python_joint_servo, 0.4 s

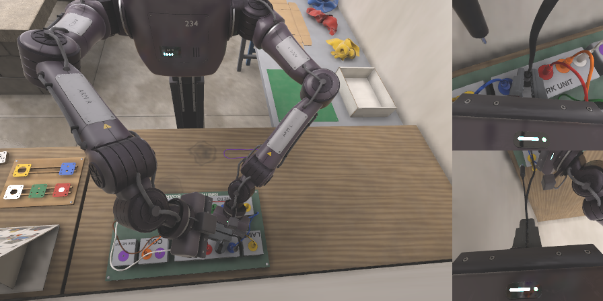R joints 106 6 -108 47 -41 44 77, 684 89 1197, 13 69 -71, -98 19 0, 2. L joints 82 35 -112 82 -19 -18 -77, 675 97 933, 65 -31 -70, -43 -90 0, 11. Torso joints 809. Base. Camera 769 37 1722, -49 12 -87, 9 99 9
right.servo_j([1.855, 0.105, -1.887, 0.817, -0.717, 0.777, 1.351])
right.gripper.move(0.002)
left.servo_j([1.426, 0.605, -1.949, 1.428, -0.327, -0.315, -1.338])
left.gripper.move(0.011)
torso.move(0.809)
base.move(0.000, 0.000, 0.000)

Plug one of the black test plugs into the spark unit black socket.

right.servo_j([1.848, 0.084, -1.901, 0.778, -0.712, 0.799, 1.348])
right.gripper.move(0.000)
left.servo_j([1.387, 0.571, -1.960, 1.365, -0.297, -0.296, -1.353])
left.gripper.move(0.000)
